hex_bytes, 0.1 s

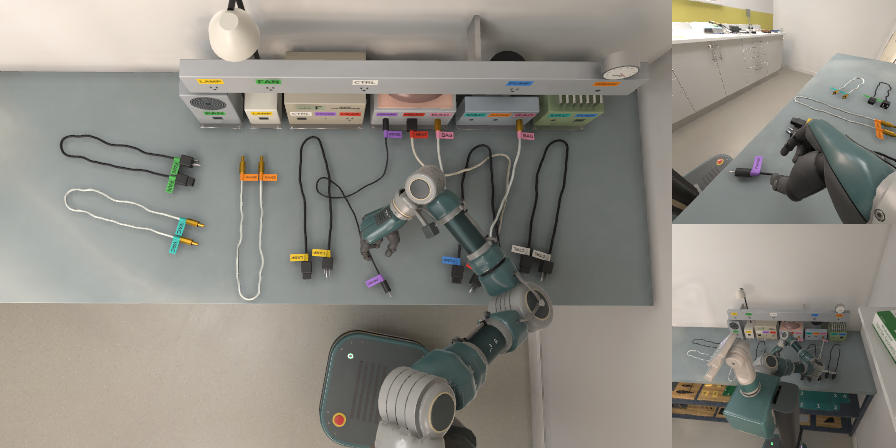R 105 1202 91, 7 85 -52, -98 -4 -20, 17, tips 14 25 124, 15 70 126, 7 43 74, -10 40 66, -21 39 59. Base. Camera 2125, 0 99 13, 100 0 0

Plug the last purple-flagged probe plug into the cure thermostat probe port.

80281585E86D7FF780D27800800800800800800800800800800800800800800800800800800
